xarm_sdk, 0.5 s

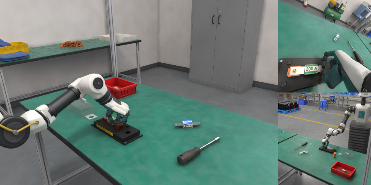R 573 -388 42, 3 15 -99, 69 -72 -9, 0, tips 15 37 106, 27 54 107, 6 44 63, -10 41 57, -22 42 51. Base. Camera -121 -950 513, 78 51 -35, 53 -84 -4
arm.set_servo_cartesian([573.4, -387.9, 42.3, -175.0, -7.4, 43.0])
arm.set_gripper_position(0)
arm.move_thumb(15.1, 36.5, 106.4)
arm.move_index(26.6, 54.1, 107.2)
arm.move_middle(6.4, 44.5, 62.9)
arm.move_ring(-9.9, 41.5, 56.7)
arm.move_little(-22.1, 41.8, 51.1)
base.move(0.0, 0.0, 0.0)

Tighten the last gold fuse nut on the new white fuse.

arm.set_servo_cartesian([573.8, -386.8, 42.8, -173.3, -6.3, 27.9])
arm.set_gripper_position(16)
arm.move_thumb(14.7, 32.4, 107.5)
arm.move_index(26.9, 56.8, 107.6)
arm.move_middle(6.4, 44.2, 62.6)
arm.move_ring(-9.9, 41.9, 56.2)
arm.move_little(-21.5, 41.0, 51.5)
base.move(0.1, -0.1, 0.0)
